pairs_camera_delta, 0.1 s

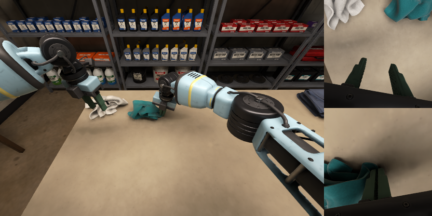R 1 30 672, -14 65 74, 94 32 -10, 3. L -242 -7 475, 13 69 71, 94 16 -31, 46. Base. Head 0 46. Camera 1338, 0 -70 -72

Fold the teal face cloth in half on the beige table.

R: position x=+0 y=-2 z=-2 rotation rx=-0.1 ry=+0.0 rz=+0.0 grip=+2 | L: position x=+0 y=+0 z=+0 rotation rx=+0.0 ry=+1.1 rz=+0.4 | base forward=+0 left=+0 turn_left=+0.0
